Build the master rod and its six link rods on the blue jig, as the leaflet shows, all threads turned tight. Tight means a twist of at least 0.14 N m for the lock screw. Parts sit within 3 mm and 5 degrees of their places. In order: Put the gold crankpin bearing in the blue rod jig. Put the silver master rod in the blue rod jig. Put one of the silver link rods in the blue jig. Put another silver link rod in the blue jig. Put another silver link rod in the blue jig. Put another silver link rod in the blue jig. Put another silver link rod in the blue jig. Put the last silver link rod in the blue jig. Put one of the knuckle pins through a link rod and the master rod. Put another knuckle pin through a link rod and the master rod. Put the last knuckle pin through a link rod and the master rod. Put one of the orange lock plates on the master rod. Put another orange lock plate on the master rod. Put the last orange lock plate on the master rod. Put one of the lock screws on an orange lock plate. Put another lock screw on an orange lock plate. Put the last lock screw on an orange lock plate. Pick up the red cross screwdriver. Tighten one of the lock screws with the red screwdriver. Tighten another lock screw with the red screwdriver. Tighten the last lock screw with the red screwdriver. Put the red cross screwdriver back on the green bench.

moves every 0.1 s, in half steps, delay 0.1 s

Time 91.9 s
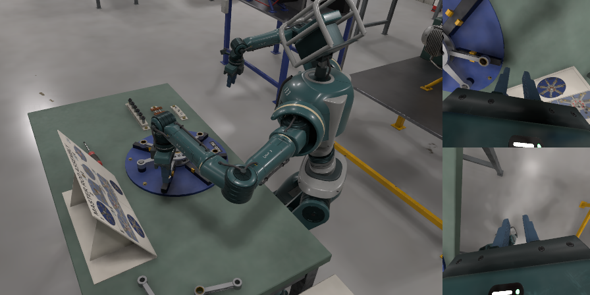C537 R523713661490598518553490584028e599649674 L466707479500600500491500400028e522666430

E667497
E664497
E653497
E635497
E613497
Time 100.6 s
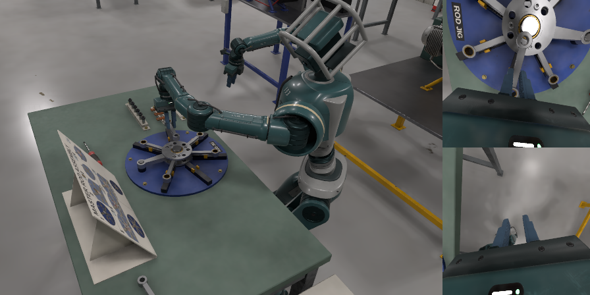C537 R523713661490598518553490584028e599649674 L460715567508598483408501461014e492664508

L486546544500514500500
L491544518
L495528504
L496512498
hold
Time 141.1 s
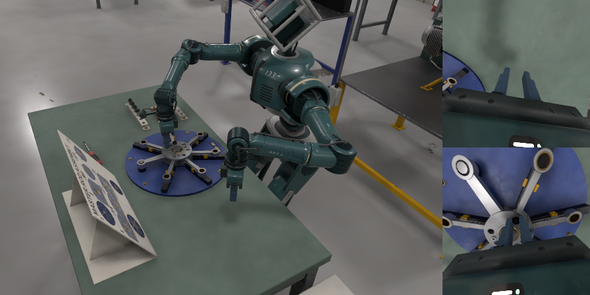C537 R458724545500600500473500596019e476653617 L521707461500600500494500400028e596664461

hold
hold
R497480504
R492462513
R473464544
R454480580
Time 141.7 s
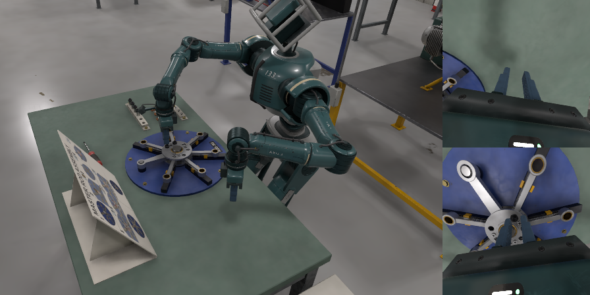C537 R457720546500600500473500596020e476651618 L521707461500600500494500400028e596664461

R443494599
R442500600
R440500602
R440502600
R440502602
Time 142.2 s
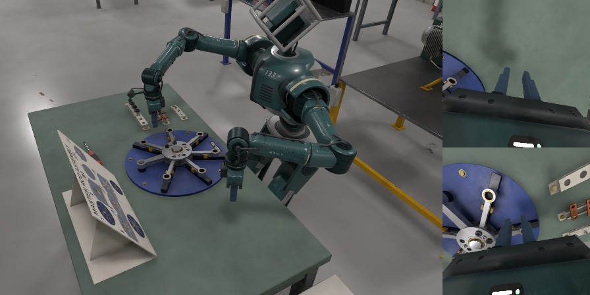C537 R441717574500600499473501596020e471649640 L521707461500600500494500400028e596664461

R440502602
R440502600
R440502600e505502549
R443502595
R448502587
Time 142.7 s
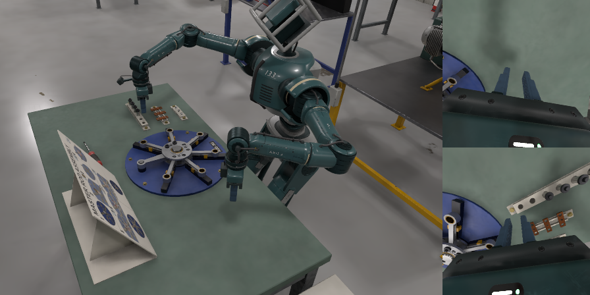C537 R424718601500600499473501596020e472651657 L521707461500600500494500400028e596664461

R459508573
R467514556
R479516533502500500500
R489514517
R495508505
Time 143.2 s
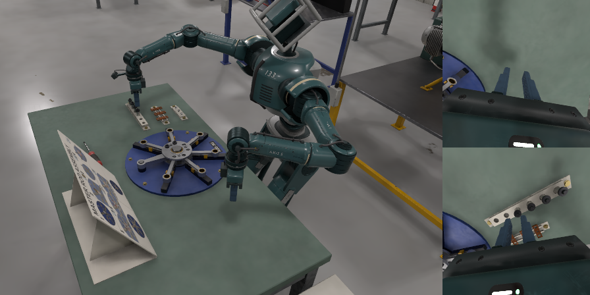C537 R415721617500600500473500596020e472654664 L521707461500600500494500400028e596664461

hold
R500502500
hold
hold
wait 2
R500514500
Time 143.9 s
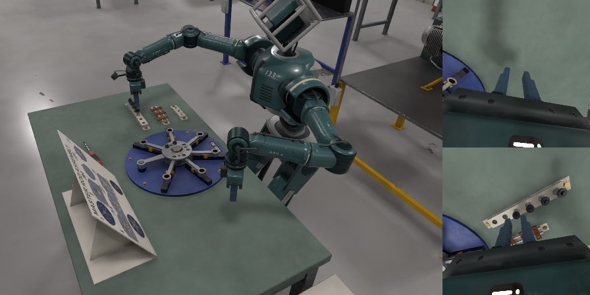C537 R415721617500600500473500596020e472655664 L521707461500600500494500400028e596664461

R500528500
R500530500
R500522500
R500512500
hold
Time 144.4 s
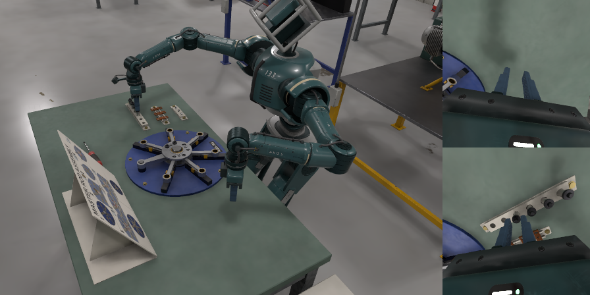C537 R415727617500600500473500596020e472657664 L521707461500600500494500400028e596664461

hold
R500500500500500500480
hold
hold
hold
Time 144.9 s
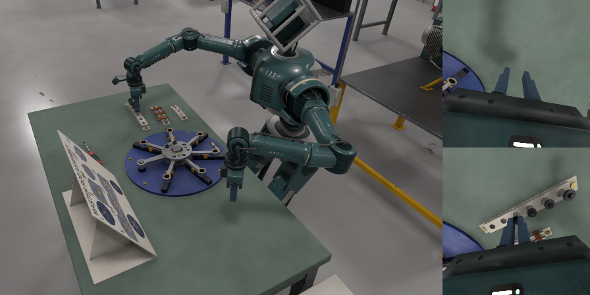C537 R415728617500600500473500596008e472657663 L521707461500600500494500400028e596664461

hold
hold
R500476500
R500450498
R507424491
R519416481
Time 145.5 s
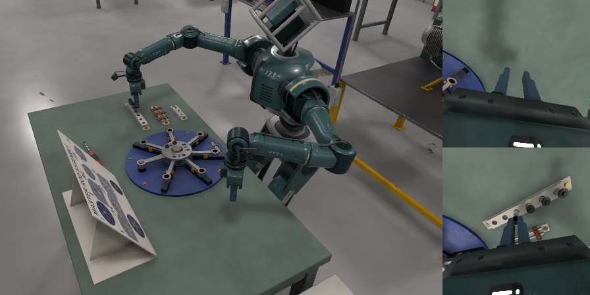C537 R415720617500600500473500596008e472655664 L521707461500600500494500400028e596664461

R541428454
R564450427500500500500e506462489
R576474412e503470480
R581492407e499480469
R581502407e498484461
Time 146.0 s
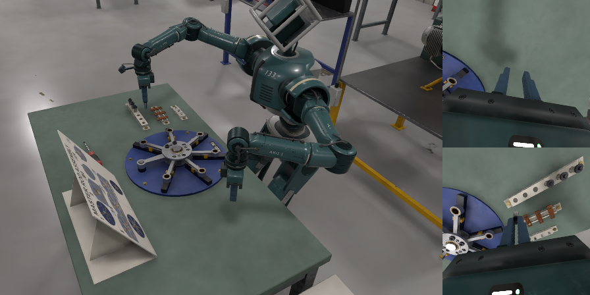C537 R430706600499600500473500596008e474645662 L521707461500600500494500400028e596664461

R581500405
R583500405
R583500405
R583500407
R583500405
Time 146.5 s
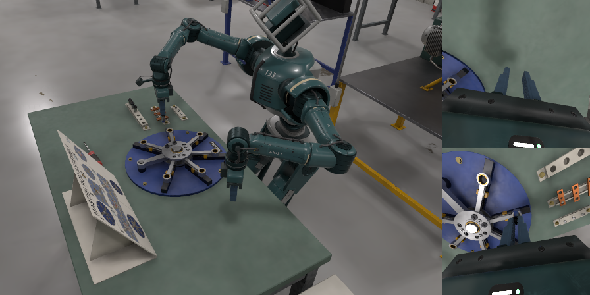C537 R453706574500600500473499596008e473642648 L521707461500600500494500400028e596664461

R581502409
R573506416
R561514432
R544522450
R523524471
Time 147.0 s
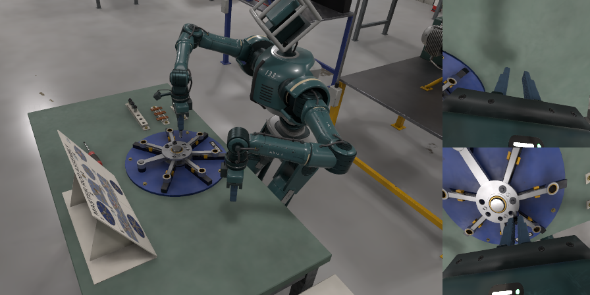C537 R473709553500600501473499596008e476641628 L521707461500600500494500400028e596664461

R508522489
R502514500
hold
R500500500
hold
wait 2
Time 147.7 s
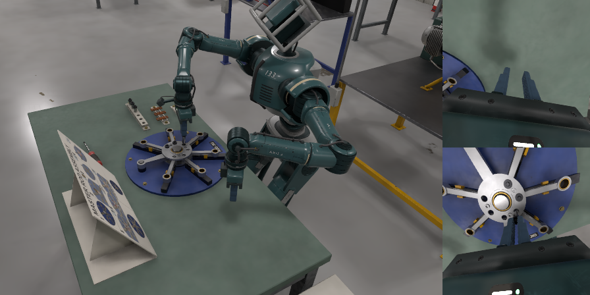C537 R475712550500600500473500596008e476643624 L521707461500600500494500400028e596664461

hold
R500502500
R500504500
R500508500
R500510500
R500512500
R500512500
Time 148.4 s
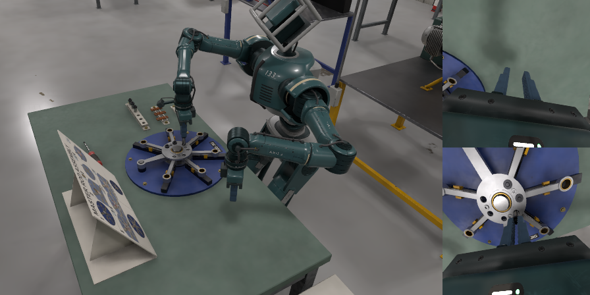C537 R475714550500600500473500596008e476644624 L521707461500600500494500400028e596664461

R500512502
R500510502e500500500
R500512500e502496500
R500512500e500500498
R500510500
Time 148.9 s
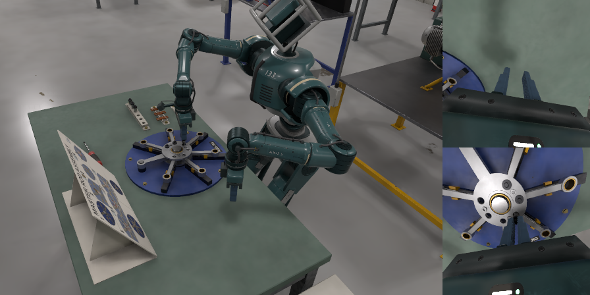C537 R475718550500600500473500596008e476645624 L521707461500600500494500400028e596664461

R500510500
R500512500
R500512500
R500510500
R500510500
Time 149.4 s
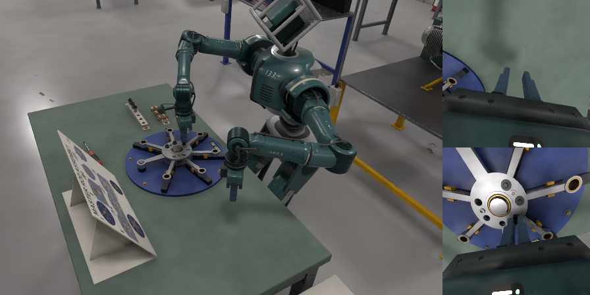C537 R475721550500600500473500596008e475646623 L521707461500600500494500400028e596664461

R500512500
R500512500
R500510500
hold
R500500500
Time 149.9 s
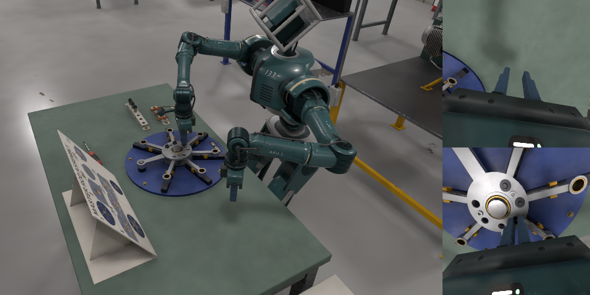C537 R475723550500600500473500596008e475648623 L521707461500600500494500400028e596664461

hold
hold
hold
hold
hold
R500500500500500500512
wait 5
R497480504
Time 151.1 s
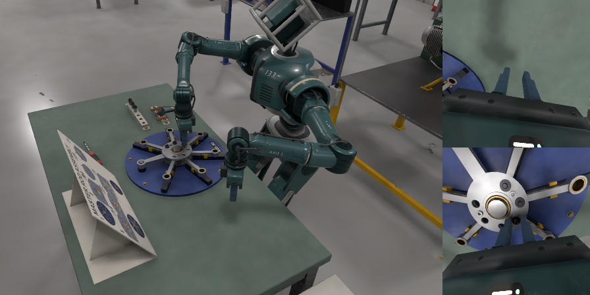C537 R475723550500600500473500596020e475648623 L521707461500600500494500400028e596664461

R490462511
R465466541
R439482572
R424494590
R423500592
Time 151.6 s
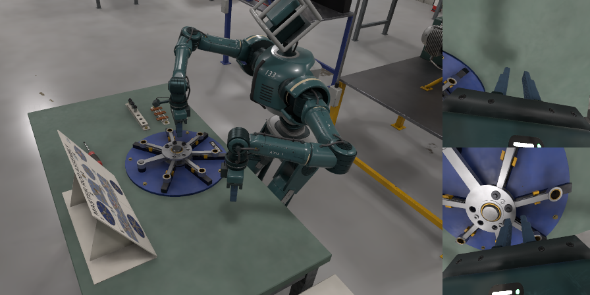C537 R467717559500600500473500596020e474645632 L521707461500600500494500400028e596664461

R424500590
R424502590
R424502590
R423502592
R423500592e506504552
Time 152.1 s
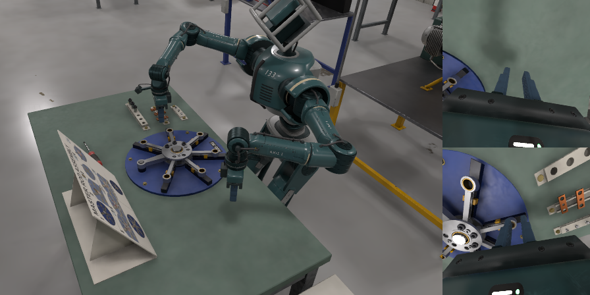C537 R446717583500600500473500596020e472647653 L521707461500600500494500400028e596664461

R424500590
R424500588
R424502590
R426502586
R433502579
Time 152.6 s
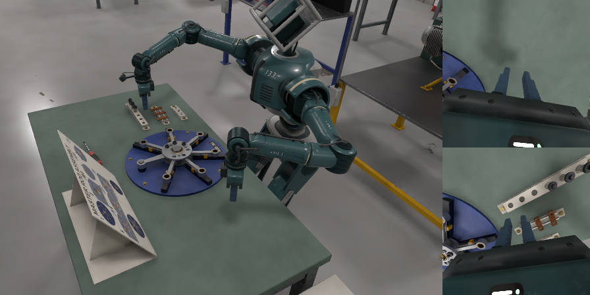C537 R424717608500600500473500596020e473650664 L521707461500600500494500400028e596664461

R445508567
R458514548
R473516530
R486514514
R495510505
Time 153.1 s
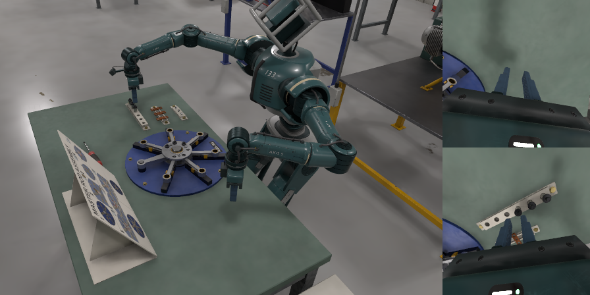C537 R411720624500600500473500596020e473655666 L521707461500600500494500400028e596664461

hold
hold
hold
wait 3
R498514498
R498528498
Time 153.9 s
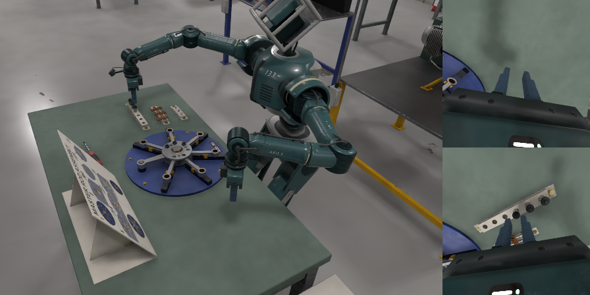C537 R410721625500600500473500596020e473655666 L521707461500600500494500400028e596664461

R500530500
R500524500
R500512500
hold
hold
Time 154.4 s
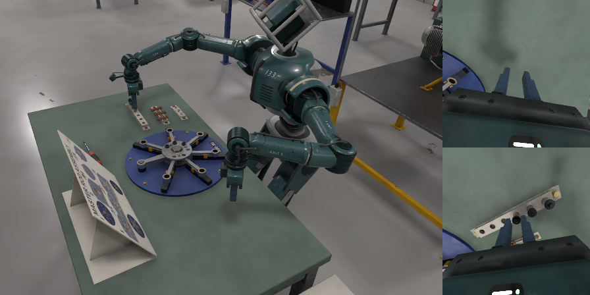C537 R410728625500600500473500596020e472658665 L521707461500600500494500400028e596664461

R500500500500500500480
hold
hold
hold
hold
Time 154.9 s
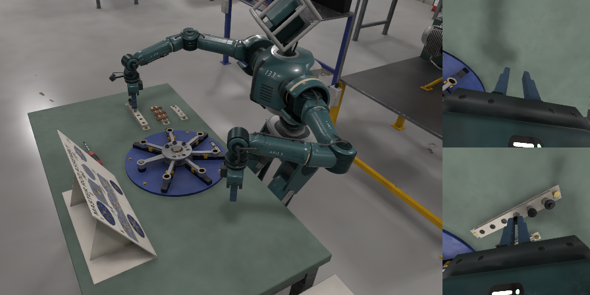C537 R410728625500600500473500596008e472658665 L521707461500600500494500400028e596664461

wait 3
R500476500
R500448498
R508422489
R520412477e506452499
R544428448
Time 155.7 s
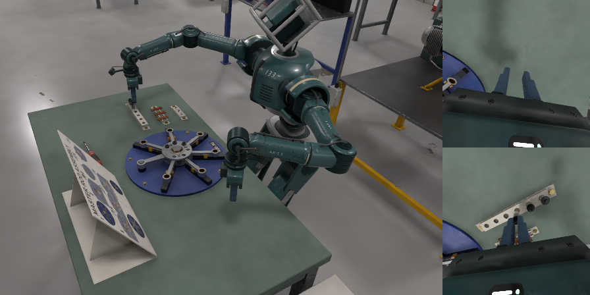C537 R411717624500600500473500596008e473654665 L521707461500600500494500400028e596664461

R567454419
R577480406
R580494401
R582500401
R582500401e497482455
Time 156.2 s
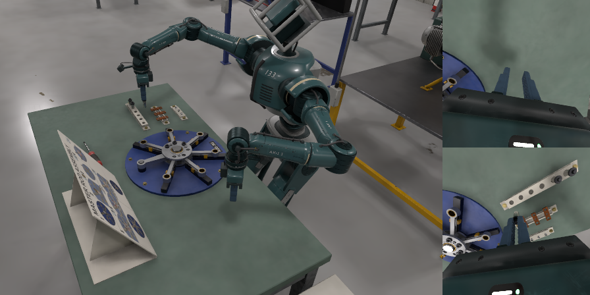C537 R428706603499600500473499596008e474645662 L521707461500600500494500400028e596664461

R582500401e498482449
R582500401e497486439
R582500399e498490431
R582500399e503488426
R582500401
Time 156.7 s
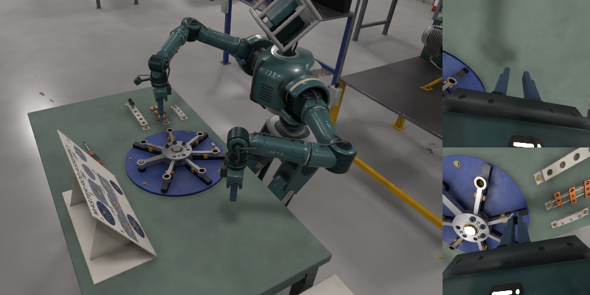C537 R451706576500600500473499596008e473641647 L521707461500600500494500400028e596664461

R581500403
R579500405
R575504408
R562514424
R547524444
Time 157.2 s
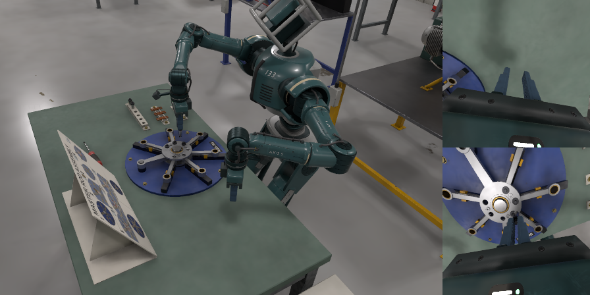C537 R473707550500600501473499596008e477640624 L521707461500600500494500400028e596664461

R525526469
R508522489
R500514498
hold
hold
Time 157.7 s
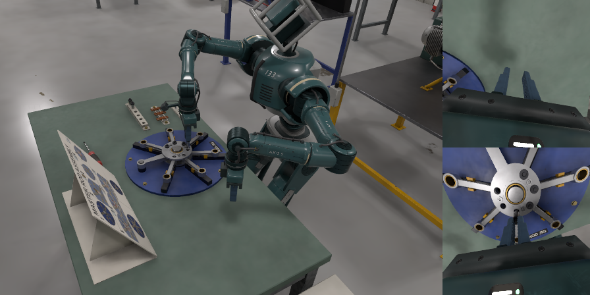C537 R480712542500600500473500596008e479643616 L521707461500600500494500400028e596664461

hold
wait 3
R500502502
R498506502500498500500
R498508502
R498510502
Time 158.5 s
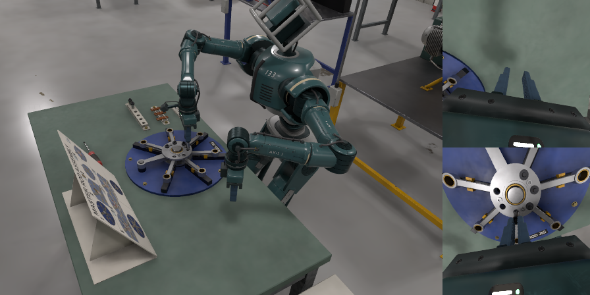C537 R479713542500600500472500596008e479643616 L521707461500600500494500400028e596664461

R500512500
R500512500
R500510500
R500512500
R500512500
